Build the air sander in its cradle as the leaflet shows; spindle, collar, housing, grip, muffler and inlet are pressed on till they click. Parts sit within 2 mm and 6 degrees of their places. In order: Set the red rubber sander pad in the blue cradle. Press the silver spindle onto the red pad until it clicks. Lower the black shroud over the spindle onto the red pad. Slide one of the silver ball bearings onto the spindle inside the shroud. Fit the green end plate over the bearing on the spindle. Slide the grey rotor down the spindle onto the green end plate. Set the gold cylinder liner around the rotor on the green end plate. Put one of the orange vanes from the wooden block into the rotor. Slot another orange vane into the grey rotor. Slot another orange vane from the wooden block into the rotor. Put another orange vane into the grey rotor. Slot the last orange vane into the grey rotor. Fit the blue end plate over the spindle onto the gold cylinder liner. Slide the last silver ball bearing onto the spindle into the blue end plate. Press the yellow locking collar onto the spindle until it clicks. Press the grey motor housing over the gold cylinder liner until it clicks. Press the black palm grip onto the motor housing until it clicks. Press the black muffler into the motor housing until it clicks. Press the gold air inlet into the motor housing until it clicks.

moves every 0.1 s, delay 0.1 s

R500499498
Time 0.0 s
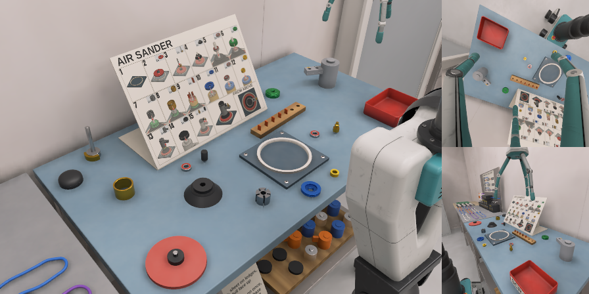C539 R591599498500600500419500441175t500404700i583548700m417548700e664531446

hold
R501500498500499501500
R503502499500498501500
R506504500500497503500
R508507500500495504500e516513502
R510510500500494505500e520517501
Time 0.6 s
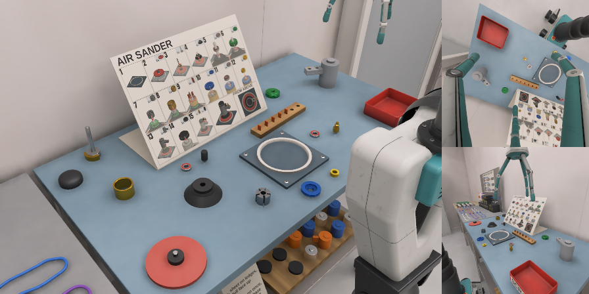C539 R592600499498600500420498440175t500404700i583548700m417548700e667533446

R511514499499492507500e524522501
R511518499499490508500e528528502
R511522499499487509500e531533503
R509526498500485511500e533539504
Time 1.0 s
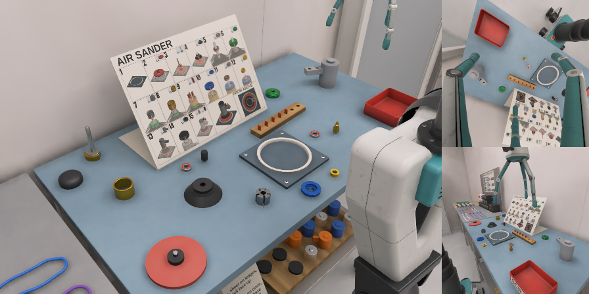C539 R595605499491600498427492433175t500404700i583548700m417548700e675540446

R506529495500483512500e534544505
R501532493501481514500e534550506
R495535491502478515500e531556509
R487537488503476516500e528561511
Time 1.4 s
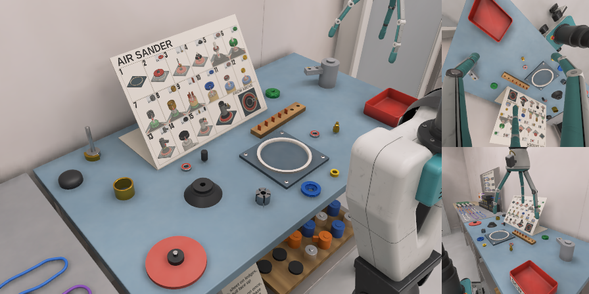C539 R596616497476597495445482418175t500404700i583548700m417548700e685554448

R480538485503474517500e524566514
R472537482504473518500
R466534480504473519500e512574520
R459530479504475520500e504576523
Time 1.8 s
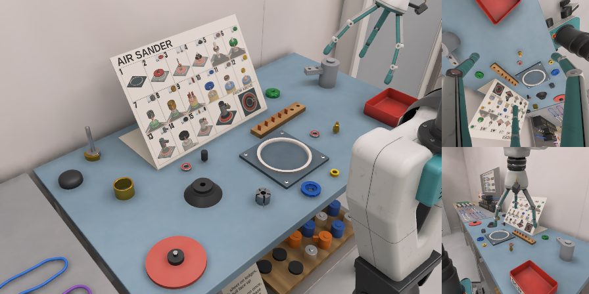C539 R590627493462592489471477407175t500404700i583548700m417548700e692575453

R455526478502477519500e497577526
R451521479500480517500
R449516480497484513500e477566533
R448511482495487510500e468557535
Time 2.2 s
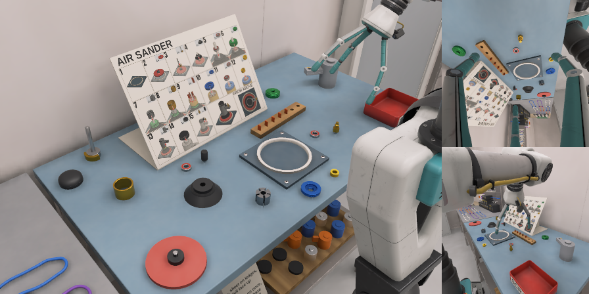C539 R575635486447583479500476403175t500404700i583548700m417548700e688600462

R448507482494489506500e460547537
R447504481494490503500e453537538
R446502479494490500500e448528538
R446499477496490497500e443520538
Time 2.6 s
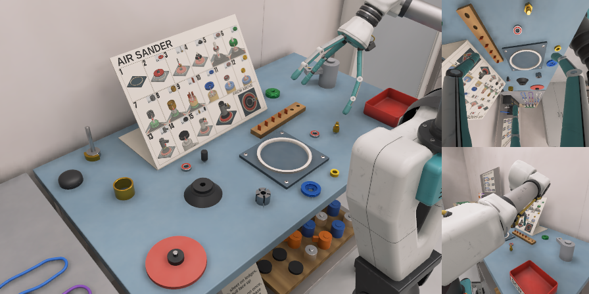C539 R559637480445577467513469406175t500404700i583548700m417548700e673614475

R446496475498489495500e438510538
R447494472500488493500e435501536
R448492471503488492500e433491533
R452491470505488491500e433483529
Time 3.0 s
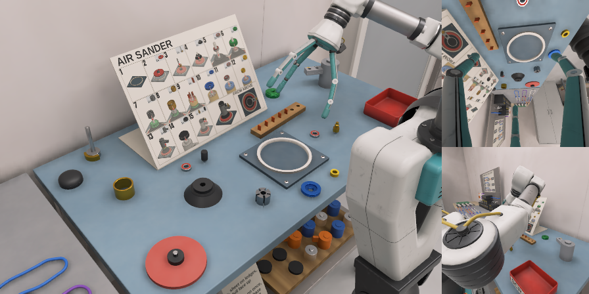C539 R543637471454579459523466409175t500404700i583548700m417548700e652616487

R455491470508489489500e434476525
R459491471510490489500e435470520
R463491473512491488500e438465515
R468490476513492488500e441462510
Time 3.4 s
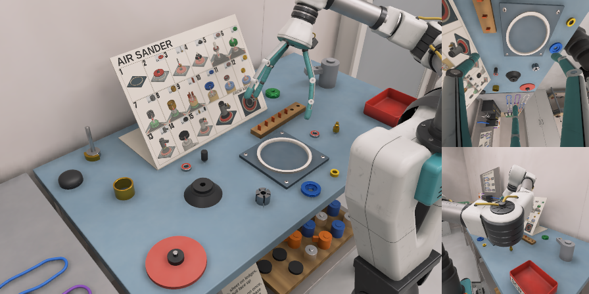C539 R528635461471588462531471410175t500404700i583548700m417548700e630607494

R472491479514493488500e446459506
R476491481515494488500e449458502
R479492484515495489500e456459499
R483492486515496490500e461461496
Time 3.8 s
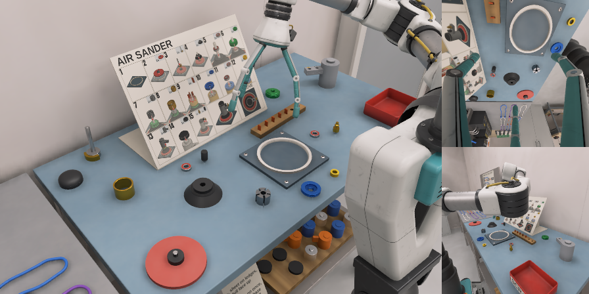C539 R522633457484595472535479409175t500404700i583548700m417548700e612594495

R486492489515498491500e466464494
R488492492514498492500e469465492
R490493494513499493500e475470492
R492494495511499494500e479474492
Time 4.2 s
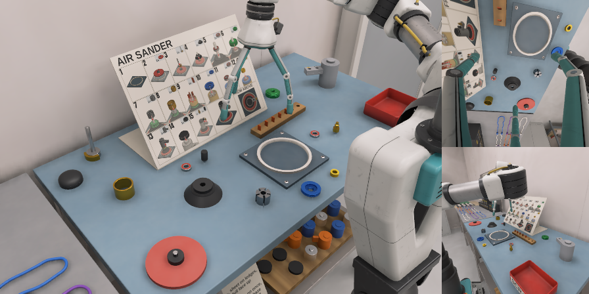C539 R518631455494599488536491407175t500404700i583548700m417548700e601582492

R494495496510500495500e484480493
R495495497508500497500e489483494
R497496497506500498500
R498497498
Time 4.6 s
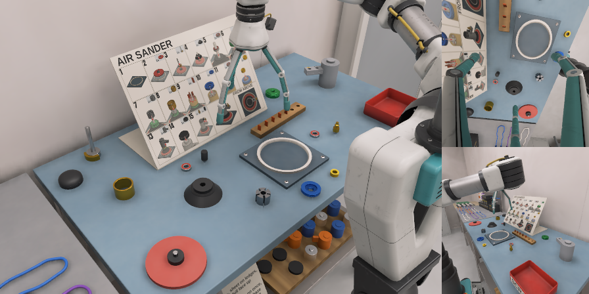C539 R516630454499600498536498407175t500404700i583548700m417548700e596576490

hold
hold
hold
hold
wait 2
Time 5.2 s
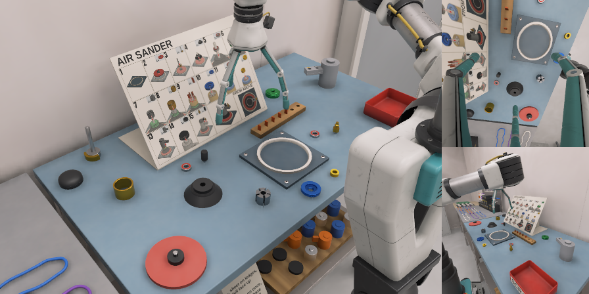C539 R516630454500600500536500407175t500404700i583548700m417548700e595575490

R500498497
hold
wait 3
R495501488500496500500t500505500i496498500m504498500
R489502477500491500500t500510500i491495500m509495500
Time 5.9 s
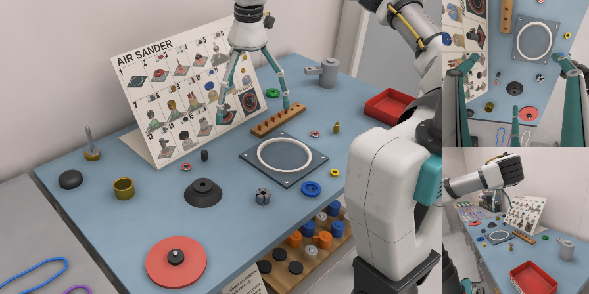C539 R516630454500600500537500407175t500405700i582547700m418547700e595575489

R481505461500484499500t500512500i490494500m510494500
R475507449500480500500t500511500i490495500m509495500
R471510440500476500500t500511500i490495500m510495500
R470511437500475500500t500511500i490495500m510495500
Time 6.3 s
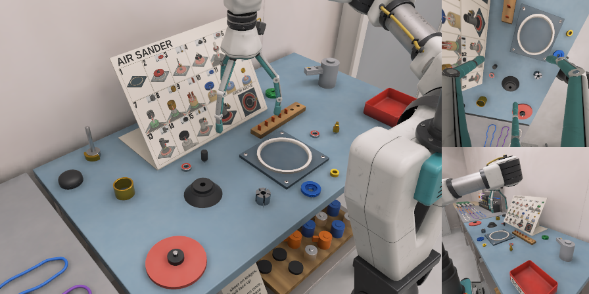C539 R510631442500600500551500414150t500419700i570541700m429541700e583575486

R470513436500474500500t500511500i491494500m509494500
R470513435500474500500t500511500i491494500m509494500
R470515435500473500500t500511500i491494500m509494500
R470515435500473501500t500511500i490494500m510495500
